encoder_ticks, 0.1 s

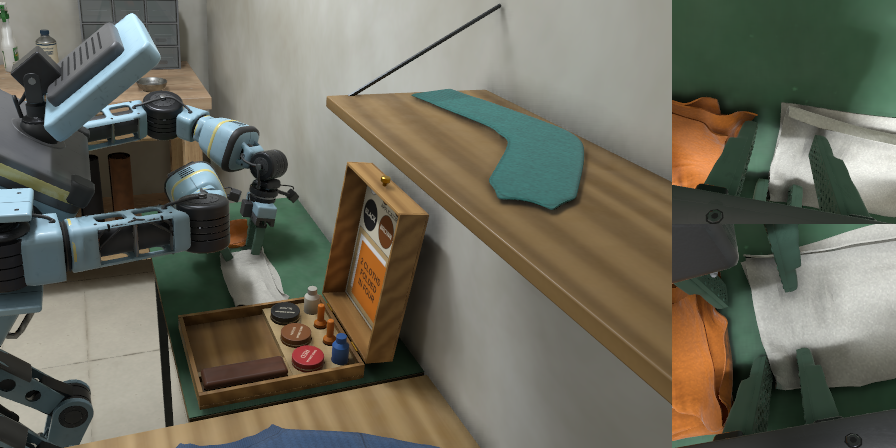R joints 120 -7 -98 85 65 -87 94, 500 113 16, 40 -6 -91, 1 -100 7, 22. L joints 128 22 -108 74 -68 81 48, 569 124 22, -20 -7 -98, 1 -100 7, 44. Torso joints 334. Base. Camera 230 -1276 799, 33 83 -44, 94 -34 6
3414,1965,931,3019,2790,1058,3117,22,3509,2297,816,2890,1272,2967,2596,44,334,0,0,2048

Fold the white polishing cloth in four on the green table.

3412,1965,929,3017,2789,1060,3115,22,3513,2292,819,2888,1275,2973,2598,37,334,0,0,2048
